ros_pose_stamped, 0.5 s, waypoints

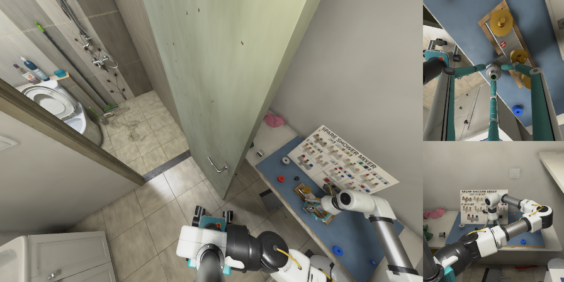R 254 -548 937, 0 0 -100, -37 -93 1, 43, tips 0 -28 200, 25 14 199, -24 14 200. Base. Camera 90 -2 1831, 50 8 -86, 15 -99 -1
pose: {position: {x: 0.2545, y: -0.5478, z: 0.9369}, orientation: {x: 0.982, y: -0.187, z: -0.002, w: 0.002}}
gripper: {position: 0.0432}
thumb: {thumb_x: 0.0000, thumb_y: -0.0281, thumb_z: 0.1998}
index: {index_x: 0.0246, index_y: 0.0138, index_z: 0.1991}
middle: {middle_x: -0.0241, middle_y: 0.0138, middle_z: 0.1996}
base: {forward: 0.0000, left: 0.0000, turn_left: 0.000}

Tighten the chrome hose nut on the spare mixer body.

pose: {position: {x: 0.2543, y: -0.5476, z: 0.9372}, orientation: {x: 0.879, y: 0.478, z: -0.002, w: -0.001}}
gripper: {position: 0.0340}
thumb: {thumb_x: 0.0000, thumb_y: -0.0221, thumb_z: 0.1998}
index: {index_x: 0.0206, index_y: 0.0118, index_z: 0.2001}
middle: {middle_x: -0.0191, middle_y: 0.0108, middle_z: 0.1996}
base: {forward: 0.0000, left: 0.0002, turn_left: 0.000}
